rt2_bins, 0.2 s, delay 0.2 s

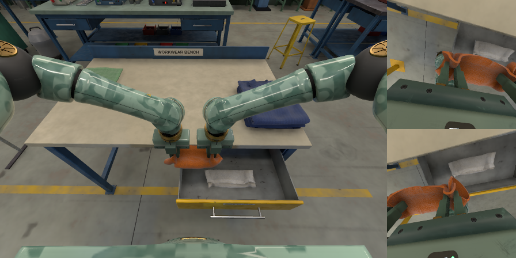R 406 -66 919, -1 1 -100, 1 -100 -1, 11. L 406 69 919, 0 1 -100, 0 -100 -1, 12. Base. Head 0 52. Camera 125 0 1418, 62 0 -78, 0 -100 0

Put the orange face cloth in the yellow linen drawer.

0 129 98 127 128 128 128 240 130 97 127 128 127 128 239 128 128 128 128 128
